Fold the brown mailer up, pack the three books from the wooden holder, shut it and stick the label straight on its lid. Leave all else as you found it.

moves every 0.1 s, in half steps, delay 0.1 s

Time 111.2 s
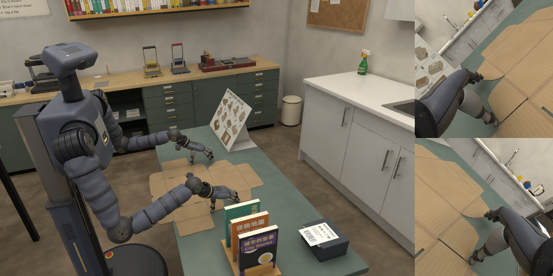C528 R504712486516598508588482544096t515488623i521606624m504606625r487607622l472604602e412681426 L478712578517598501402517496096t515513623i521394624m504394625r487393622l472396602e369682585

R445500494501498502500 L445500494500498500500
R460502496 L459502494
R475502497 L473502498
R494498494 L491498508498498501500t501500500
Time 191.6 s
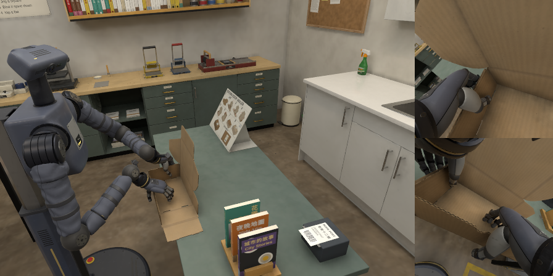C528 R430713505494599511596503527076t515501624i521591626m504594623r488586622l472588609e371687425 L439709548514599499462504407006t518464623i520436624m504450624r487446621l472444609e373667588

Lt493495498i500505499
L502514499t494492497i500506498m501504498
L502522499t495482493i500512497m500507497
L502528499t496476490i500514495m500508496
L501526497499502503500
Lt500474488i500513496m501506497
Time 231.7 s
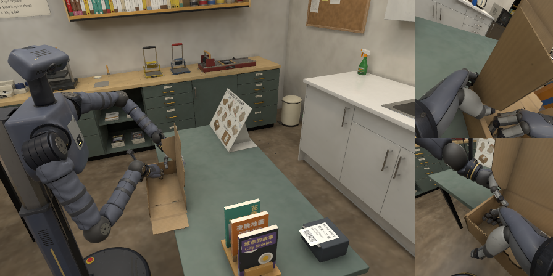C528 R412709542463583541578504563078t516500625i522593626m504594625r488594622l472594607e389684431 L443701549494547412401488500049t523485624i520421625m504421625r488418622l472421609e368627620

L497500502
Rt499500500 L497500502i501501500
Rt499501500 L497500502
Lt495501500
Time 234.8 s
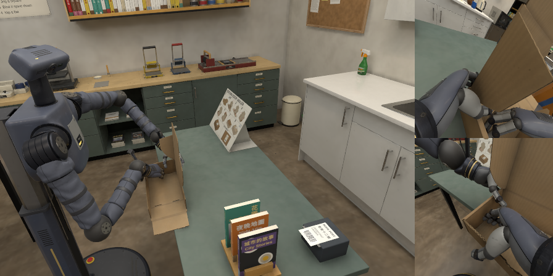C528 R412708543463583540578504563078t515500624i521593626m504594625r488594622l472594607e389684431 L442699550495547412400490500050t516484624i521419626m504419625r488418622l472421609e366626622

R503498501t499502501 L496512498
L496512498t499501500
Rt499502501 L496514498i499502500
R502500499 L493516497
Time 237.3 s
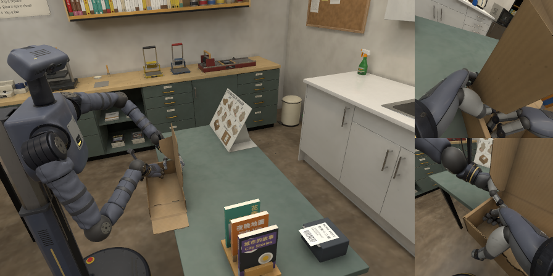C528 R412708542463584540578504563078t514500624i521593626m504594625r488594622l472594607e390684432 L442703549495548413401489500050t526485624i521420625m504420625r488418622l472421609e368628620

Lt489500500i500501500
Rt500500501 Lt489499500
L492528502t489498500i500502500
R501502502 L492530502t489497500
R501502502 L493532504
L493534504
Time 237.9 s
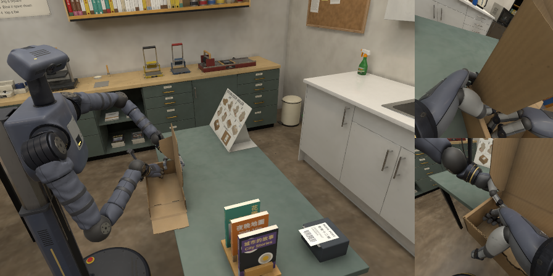C528 R412708542463584541578504563079t515499625i521593626m504594625r488594622l472594607e390684431 L442703549495548413401488500050t527486624i521421625m504420625r488418622l472421609e368628620

R502502503 L491536505
Rt500501500 L491538505
hold
Rt500501499 Li500502500
hold
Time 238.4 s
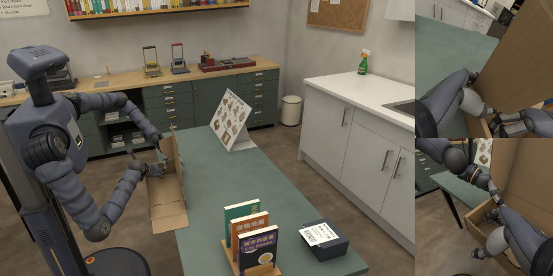C528 R412708542463583540578504563078t515501625i521593626m504594625r488594622l472594607e390684431 L442704549495549413401488500050t530486624i521421625m504421625r488418622l472421609e368628620

hold
Rt500499500
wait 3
R505502504
hold
R505502504
hold
hold
R504502507
R502502511
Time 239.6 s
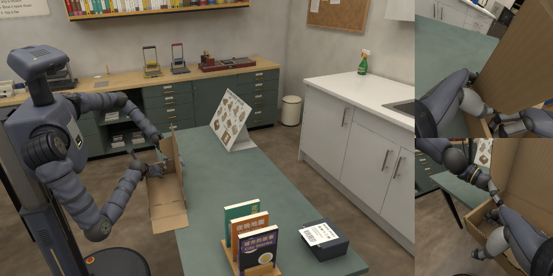C528 R412708543463583541578504563078t515500624i521593626m504594625r488594622l472594607e390684432 L442704549494549413401488499050t530486624i521421625m504421625r488418622l472421609e368628620

R503504512
R501504513
R499504514
R498504515i501502499
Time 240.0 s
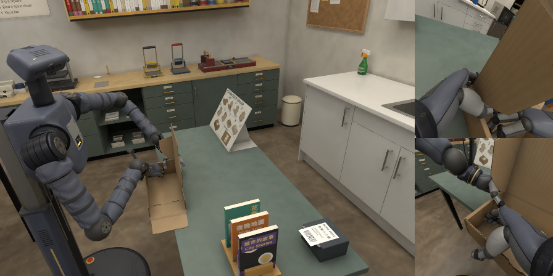C528 R412708544463584541578504563077t515500624i520591626m504594625r488594622l472594607e390684433 L442704549494549413401488500050t530486624i521421625m504421625r488418622l472421609e368628620

R499504514i502503499
Ri503504499 Lt485497501
Rt500502501i503505500 Lt485498501
Ri504505500
Ri504506500 Lt485496500
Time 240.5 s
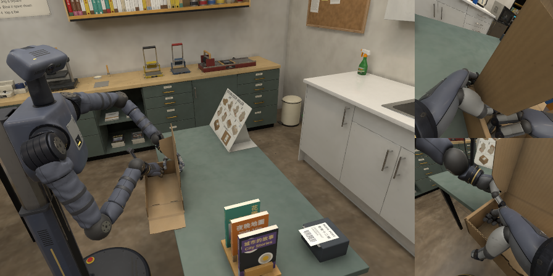C528 R411708545463584541578504562078t515499624i519591625m504594625r488594622l472594607e389684434 L442704550494549413401488500051t530488624i521422625m504421625r488418622l472421609e368628620

Lt485493500i500502500m500501500
Rt499503500i504506500 Lt486492500r500501500
R504504507i505506499 L494526501t486494500
R504504502t499503500i505507499 L497518502t485496500
R503502498 L498512501i500501500
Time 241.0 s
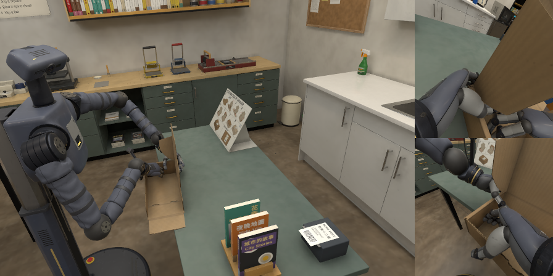C528 R411708544463584541578504562077t516500625i520591626m504594625r488594622l472594607e389684434 L442704550494549413401487500048t530485624i521422625m504422625r488419622l472421609e368628620

R504502495i504507499 L499504503t487499500
Rt498501500 L499500503
L499494503i499500500
Rt498500500i501503500 L498490501t493500500m500500501
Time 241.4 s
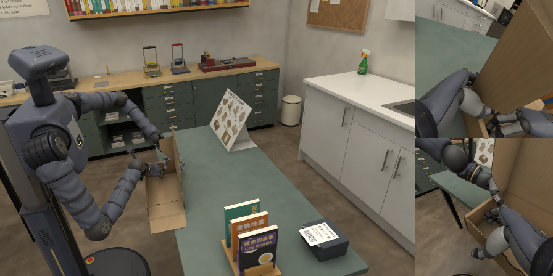C528 R411708543463584540578505562078t516502625i524596625m504594625r488594622l472594607e389684433 L442703549495548413401488500048t522485624i521422625m504422625r488419622l472421609e367628621

R504500500t498500500i500502500 L500486500i500501500
R512500493 L510490494m500501500
R523502484500496500500t499500500i498497500 L521494488499498498500
R527504479500494500500i497496501 L526500485500496500500i500501500m500501499
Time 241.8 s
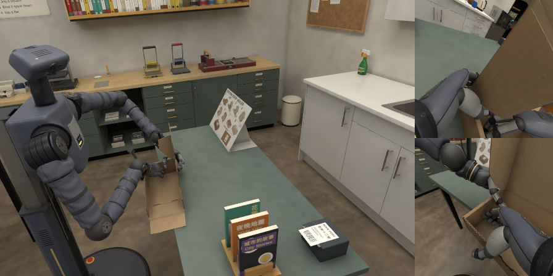C528 R413708543463584540578504563080t514501624i524598625m504594625r488594622l472594607e390684432 L443700549495547412401490500049t516485624i521421626m504420626r488419622l472421609e367627621

R530502480500494500500i498496501 L527502486500494500500
R528502481500496500500t499500500 L526502485
R526502482501496502500 L524502486500496500500
R528504481501494502500t499500500 L524502486500496500500i500499500l500497500
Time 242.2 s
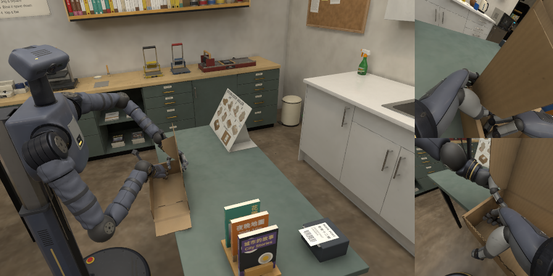C528 R419708539462584539575504566078t515501624i521594626m504594625r488594622l472594607e395681428 L448700546498547412401490497049t516485624i521422626m504420625r488419622l472421609e370629619

R528504481t499500500 L524502486500496500500
R518504487 L515502491i500501500m500501500l500499500
Ll500499500
L500502500502498499500
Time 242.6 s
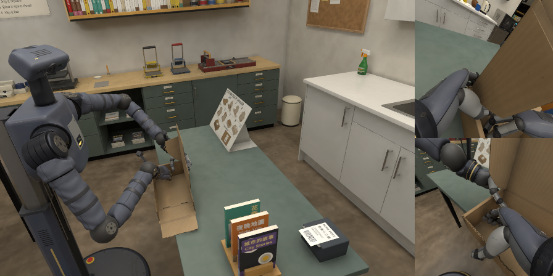C528 R423708536460584538574505567079t515500624i521594626m504594625r488594622l472594607e398679426 L453700543500546411401490495049t516485624i521421626m504420625r488419622l472419609e373630617

hold
hold
L500482535
L497462569i500499500
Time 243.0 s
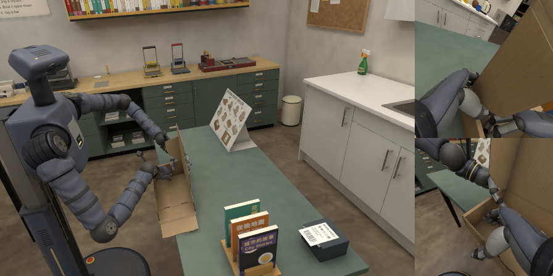C528 R423708536460584538574505567079t516500624i521594626m504594625r488594622l472594607e398679426 L453700544501547412401490494048t516485624i521422626m504421625r488419622l472418609e373630617

R498502501t498501500 L488452589503500498500t499501500m500499500
R494498501502498499500 L475456583509502495500m500499500
R491494501t501500500 L466466560518502491500i500499500
R492496498 L465478535528502485500
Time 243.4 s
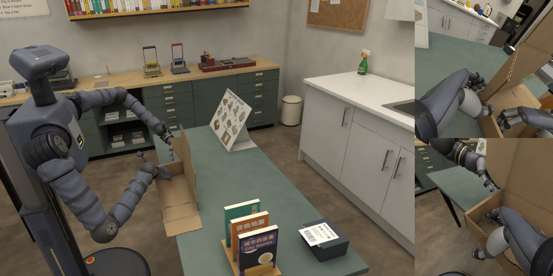C528 R423708536460584538573504568078t514500624i521594626m504594625r488594622l472594607e398679425 L450692560502550413401492493049t516485624i521421626m504420625r488419622l472418609e366619623

L467484520535500484500
L468488512535500484500
L468490510534502482500
L469492507534502482500
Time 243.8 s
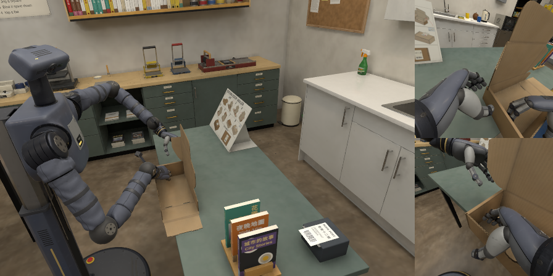C528 R422707535460584538573504568078t515500624i521594626m504594625r488594622l472594607e398679425 L443688566508568427400504493050t515486624i521421626m504420625r488419622l472418609e356613628

L469492507535502484500
R500498500 L468492505535502484500
L470494504533502485500
L468494505533502485500r500501500
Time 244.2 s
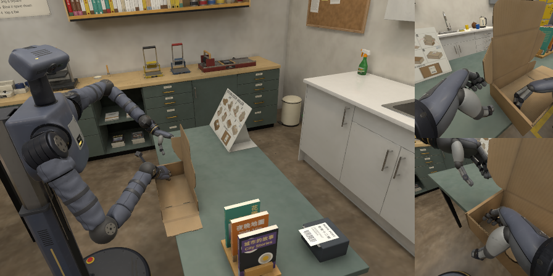C528 R422707535460584538573504568078t515500624i521594626m504594625r488594622l472594607e398679425 L437687568517583447402518497050t515486624i521421626m504420625r488419622l472418609e347611630

L469494507534502482500
L469494507534500482500
L468494505535500484500
L468496505535502484500
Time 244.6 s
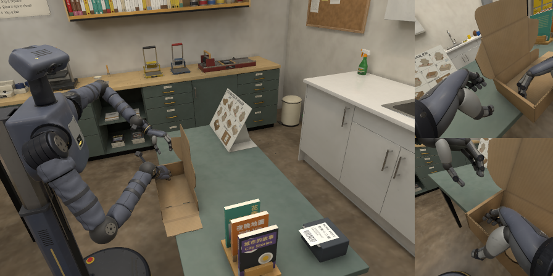C528 R422707535460584538573504568078t515500624i521594626m504594625r488594622l472594607e398679425 L430686571528591469405530504050t515486624i521420626m504420625r488420622l472418609e339612631

L470498504533502485500
L472496503530502484500
L480498502520500490500
hold
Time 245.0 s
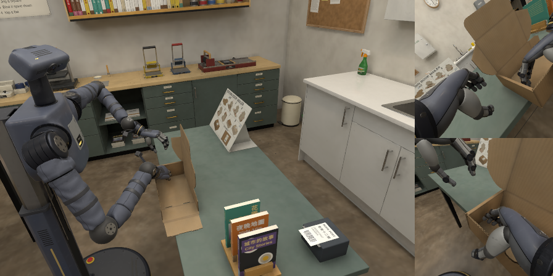C528 R422707535460584538573504568078t515500624i521594626m504594625r488594622l472594607e398679425 L424685572538592491409539514050t515486624i521420626m504420625r488420622l472418609e333613631

L500500500
hold
hold
hold
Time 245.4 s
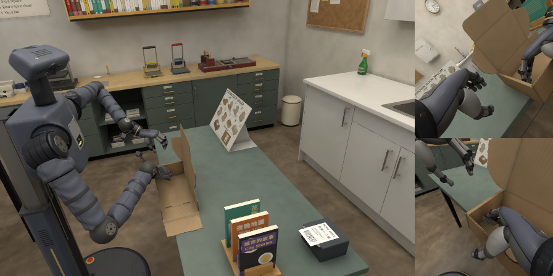C528 R422707535460584538573504568078t515500624i521594626m504594625r488594622l472594607e398679425 L424685573539592494409540515050t515486624i521420626m504420625r488420622l472418609e333613631

R497500499
R495498496 L499500498
hold
hold
hold
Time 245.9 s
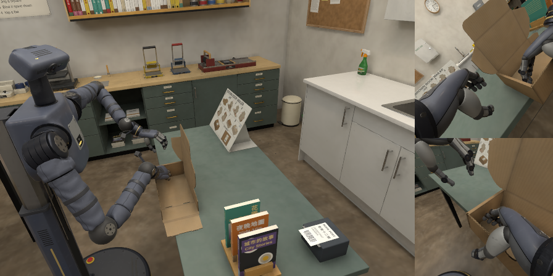C528 R422707535460584538573504568078t515500624i521594626m504594625r488594622l472594607e397679424 L423685573539592494409540515050t515486624i521420626m504420625r488420622l472418609e333613631

R503462477501502502500t500501500i500499500m500499500r500499500
R508426455503504501500t500504500r500496500l500497501 L499498494501502502500
R512420446504506500500t500503500i500498500m500497500r500497500 L502492464503508512500
R514434445504506500500t500505500i500497500m500495500r500495500l500495502 L507486430508514525500e583480494
